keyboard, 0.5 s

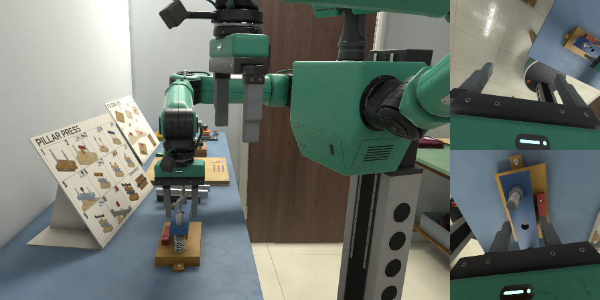R -96 337 744, 2 100 1, -100 2 -3, 50. L 15 83 483, 0 100 0, -32 0 95, 110. Base. Camera 431, 0 24 97, 100 -2 0

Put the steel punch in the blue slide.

R> r21 w42
